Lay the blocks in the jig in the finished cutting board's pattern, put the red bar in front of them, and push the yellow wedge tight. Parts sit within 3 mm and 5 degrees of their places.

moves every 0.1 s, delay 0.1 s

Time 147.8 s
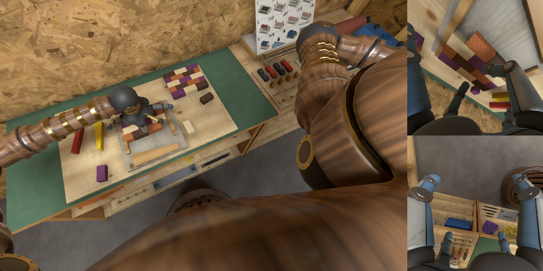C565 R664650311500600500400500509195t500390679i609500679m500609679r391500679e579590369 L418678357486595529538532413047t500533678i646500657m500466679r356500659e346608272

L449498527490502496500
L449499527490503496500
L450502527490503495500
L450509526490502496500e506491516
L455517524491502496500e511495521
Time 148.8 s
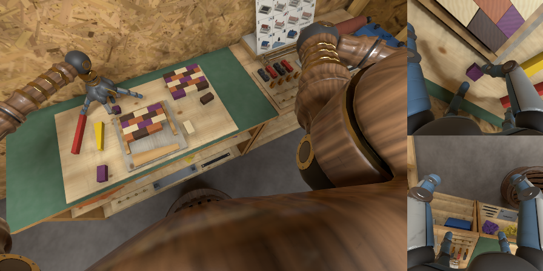C565 R664650311500600500400500509195t500390679i609500679m500609679r391500679e579590369 L377691379500600499534499406047t500533678i646500657m500466679r356500659e348600281

hold
hold
L499511499500501500500
L499519499
L500515499
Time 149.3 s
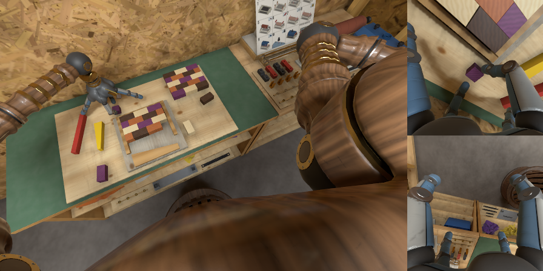C565 R664650311500600500400500509195t500390679i609500679m500609679r391500679e579590369 L377693379500600500534500406047t500533678i646500657m500466679r356500659e348601281

L500506499
hold
hold
hold
L499500499t500496500m500505500r498500498
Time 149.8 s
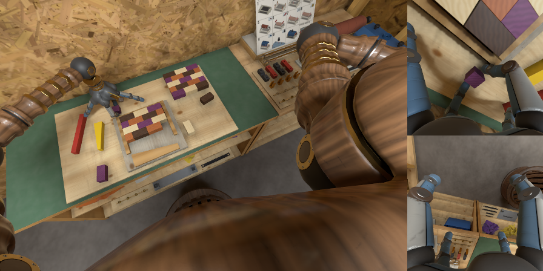C565 R664650311500600500400500509195t500390679i609500679m500609679r391500679e579590369 L377697379500600500533500406047t500533678i646500657m500466679r356500659e350604281

L499501499501501499500t500490500m500511500
Lt500489501m500512500
L500499499500500500500t500489501m500512500
Lt500499498i499500501m500504497r498500498
Lt500495494i494500505m500511492r501500501
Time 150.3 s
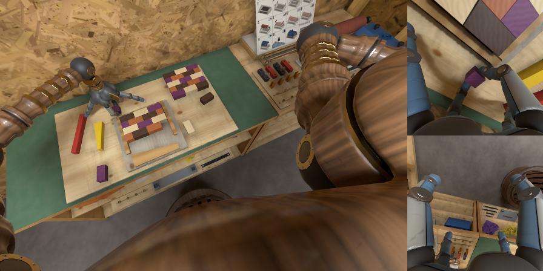C565 R664650311500600500400500509195t500390679i609500679m500609679r391500679e579590369 L377697380500600500533500405031t500525681i646500657m500474681r357500660e350604281

Lt500490492i492500506m500517489r505500504
L500497498i492500506r508500506
L500481498t500488495i492500506r509500507e496490502
L502464497i492500506r508500506e492483501
L515457492500499500500i492500505r508500505e492483500
